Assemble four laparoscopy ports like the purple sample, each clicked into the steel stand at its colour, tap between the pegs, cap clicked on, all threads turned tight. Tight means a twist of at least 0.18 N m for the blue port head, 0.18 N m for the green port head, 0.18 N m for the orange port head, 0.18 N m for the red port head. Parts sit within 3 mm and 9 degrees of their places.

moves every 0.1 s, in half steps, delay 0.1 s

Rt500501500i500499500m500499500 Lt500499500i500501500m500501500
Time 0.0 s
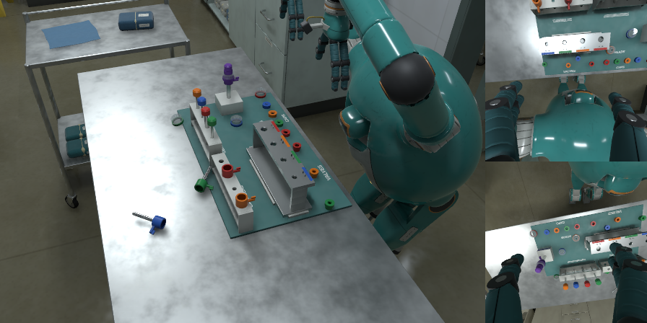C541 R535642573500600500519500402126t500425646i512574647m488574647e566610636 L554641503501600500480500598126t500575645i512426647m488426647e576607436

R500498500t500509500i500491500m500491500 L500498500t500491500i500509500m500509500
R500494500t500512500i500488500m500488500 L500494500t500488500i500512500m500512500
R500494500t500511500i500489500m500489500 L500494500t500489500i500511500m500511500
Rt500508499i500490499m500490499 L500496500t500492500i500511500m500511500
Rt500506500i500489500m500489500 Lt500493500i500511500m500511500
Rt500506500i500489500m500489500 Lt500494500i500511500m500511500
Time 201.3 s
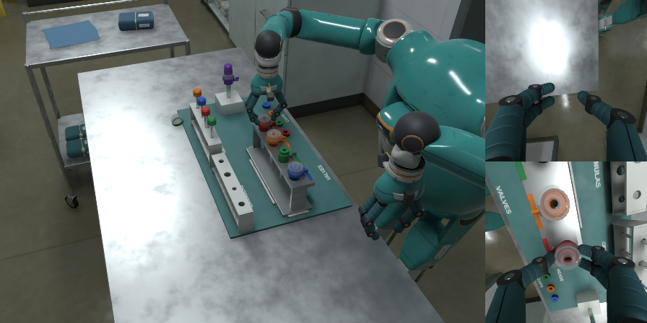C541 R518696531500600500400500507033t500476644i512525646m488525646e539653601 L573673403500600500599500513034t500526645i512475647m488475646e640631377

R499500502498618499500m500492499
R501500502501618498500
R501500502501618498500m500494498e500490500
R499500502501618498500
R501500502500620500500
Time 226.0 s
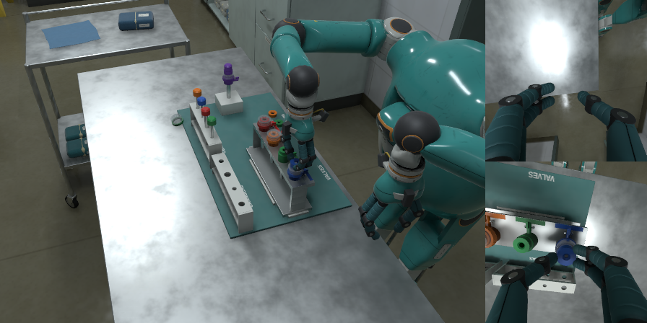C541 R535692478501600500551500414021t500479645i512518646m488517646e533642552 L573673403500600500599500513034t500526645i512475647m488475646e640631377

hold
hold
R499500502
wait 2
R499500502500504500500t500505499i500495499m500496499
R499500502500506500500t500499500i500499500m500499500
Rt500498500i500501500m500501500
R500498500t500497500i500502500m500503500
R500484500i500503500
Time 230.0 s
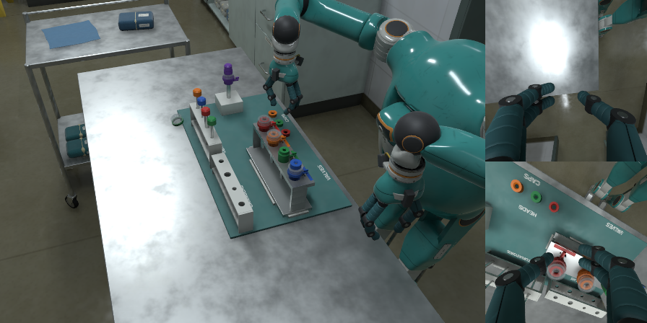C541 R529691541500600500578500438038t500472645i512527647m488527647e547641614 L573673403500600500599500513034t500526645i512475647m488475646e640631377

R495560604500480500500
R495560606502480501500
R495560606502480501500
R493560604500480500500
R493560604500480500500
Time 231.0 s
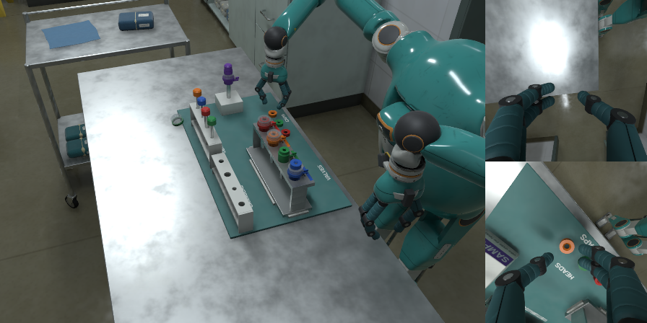C541 R527720586501600500593499464038t500472645i512527647m488527647e575636637 L573673404500600500599500513034t500526645i512475647m488475646e640631377

hold
hold
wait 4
R502520499499498502500
R503538497
R503544497500502500500
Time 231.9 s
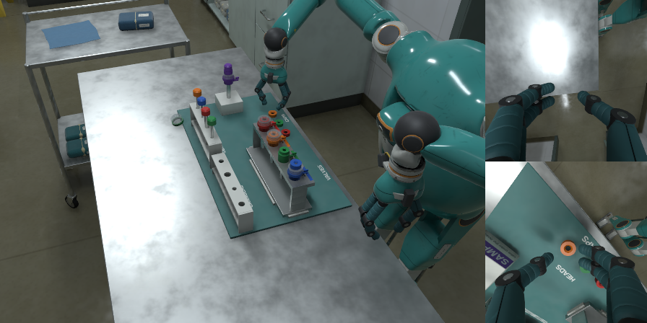C541 R527722586500600500593500464038t500472645i512527647m488527647e575637637 L573673404500600500599500513034t500526645i512475647m488475646e640631377

R501536498500506500500t500504500i500495500m500495500
R500522500500502500500t500511500i500489500m500489500
R500508500500496500500t500503499i500497499m500497499
R500500500t500502500i500497499m500497499
Rt500501499i500498499m500498499
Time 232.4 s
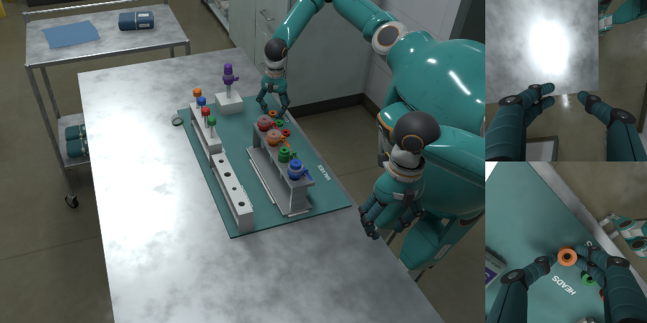C541 R527729586500600500593500464026t500478645i512521647m488521646e573640637 L573673404500600500599500513034t500526645i512475647m488475646e640631377

Rt500507499i500494499m500494499
Rt500511497i500491498m500491498
Rt500512497i500491498m500491498
hold
Rm500491497
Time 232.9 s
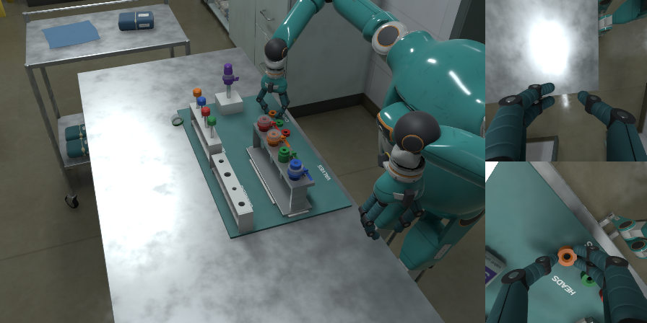C541 R527729586500600500593500464021t500481645i512518646m488519646e573639637 L573673404500600500599500513034t500526645i512475647m488475646e640631377

hold
R501496498t500510496
R500474492
R499448481500504500500
R498430452500516500500
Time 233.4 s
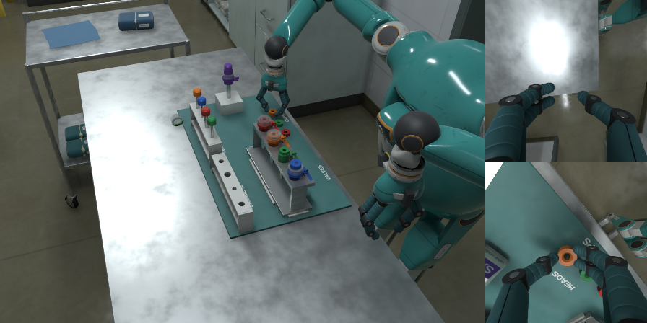C541 R527723584500600500593500463021t500481645i512518646m488518646e574638637 L573673404500600500599500513034t500526645i512475647m488475646e640631377

R497424425500528500500e465502476
R495420408500534500500e447508467
R495418403500534500500e437514458
R494418405498534499500e435508450
R494422405499534498500
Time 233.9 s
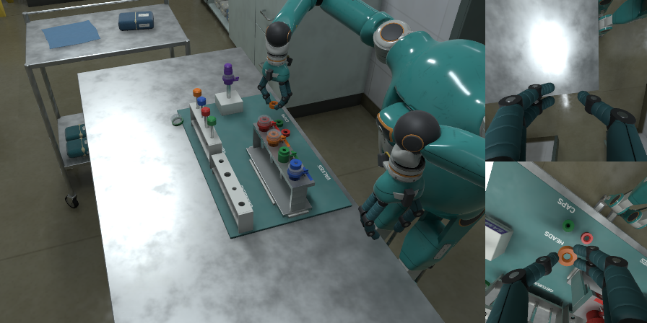C541 R526702561499600500578501438021t500481645i512518646m488518646e560640627 L573673404500600500599500513034t500526645i512475647m488475646e640631377

R495418403500534500500
R495428401501534498500
R494444399498534499500
R495466401498534499500
R497486425500526500500
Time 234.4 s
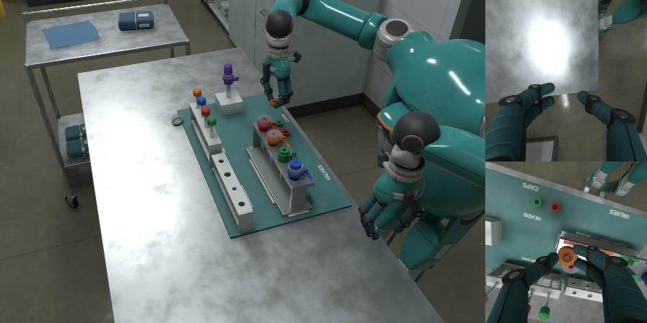C541 R525685534500600500555500417021t500481645i512518646m488518646e543639606 L573673404500600500599500513034t500526645i512475647m488475646e640631377

R496498445500520500500
R494504443498520499500
R496510429498524499500
R498514431500522500500
R497516448499518502500
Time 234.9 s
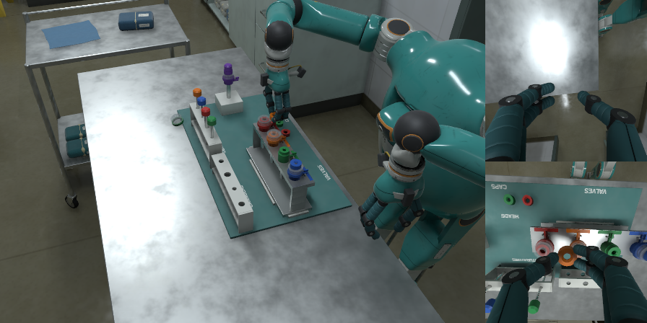C541 R524686517500600500537500407021t500481645i512518646m488518646e535641589 L573673404500600500599500513034t500526645i512475647m488475646e640631377

R499512473
hold
hold
hold
hold
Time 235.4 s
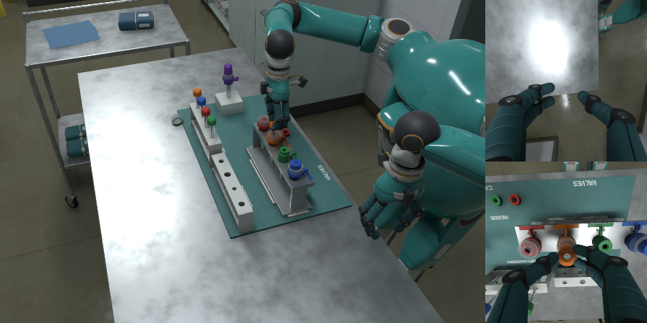C541 R524687513499600500534500406021t500481645i512518646m488518646e535641587 L573673404500600500599500513034t500526645i512475647m488475646e640631377

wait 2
R498512501501502498500
R498524501501504498500
R498526499
R498520499
R500512500
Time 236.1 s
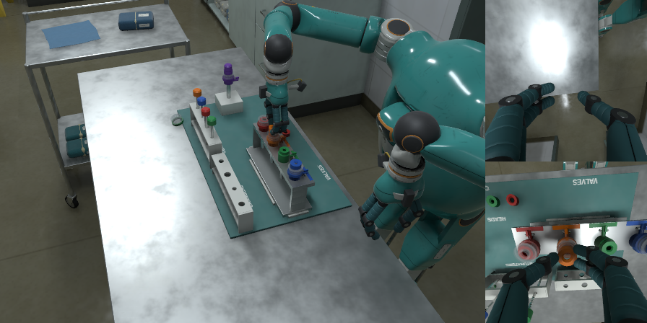C541 R523692513500600500532500405021t500481645i512518646m488518646e534644587 L573673404500600500599500513034t500526645i512475647m488475646e640631377

hold
hold
R500500500501502498500t500508497i500493498m500493498
R500500500501506498500t500503499i500498499m500498499
R500500500500504500500t500499500i500501500m500501500
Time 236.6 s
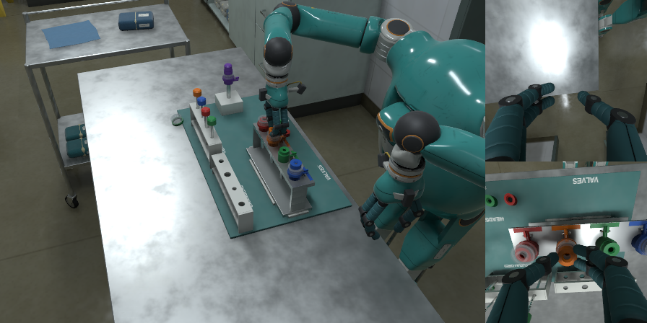C541 R523693513501600500531500405021t500480645i512518646m488518646e534644587 L573673404500600500599500513034t500526645i512475647m488475646e640631377

R500498500t500498500i500502500m500502500
R500484500t500497500i500503500m500503500
R497472503i500503500
R492476521m500502500
R490492537t500499500i500502500
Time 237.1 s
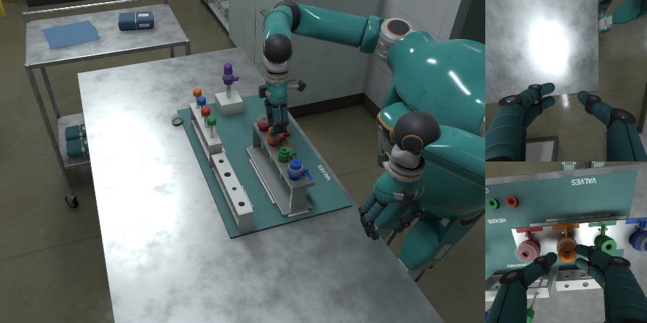C541 R523689514500600500530500405028t500477645i512522647m488522646e535642588 L573673404500600500599500513034t500526645i512475647m488475646e640631377

R494508530t500499500m500501500
R497516510m500501500
R498520499t500499500
R501522498
R500522500i500502501m500503501
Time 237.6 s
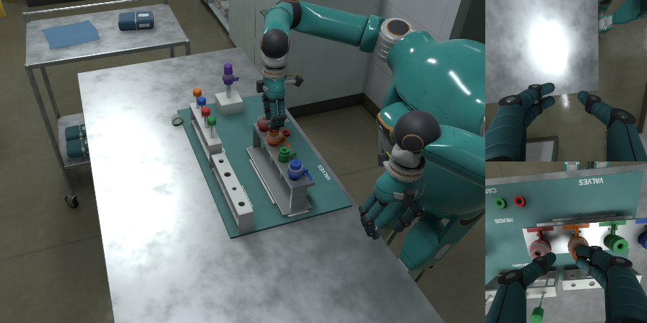C541 R522690519500600500530499405029t500476645i512521645m488521645e536643592 L573673404500600500599500513034t500526645i512475647m488475646e640631377

R498516501i500504502m500504502
R497502503m500505503
R497488503i500505503m500506503
R500486500i500505502
Ri500501500
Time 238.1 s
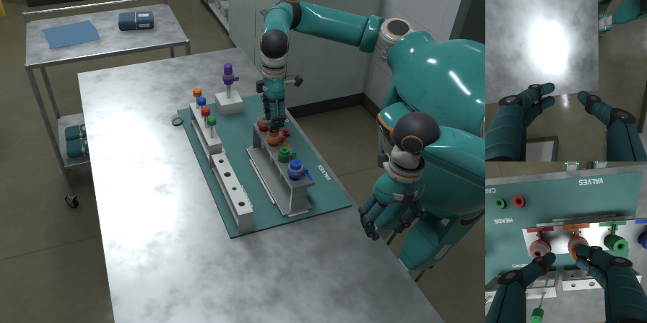C541 R521689519501600500530499405032t500475645i512525647m488525647e536642591 L573673404500600500599500513034t500526645i512475647m488475646e640631377

Ri500499499m500499499
hold
R499498504t500496500i500502500m500502499
R506488518500494500500
R515480537500484500500t500497500m500502500e516482540
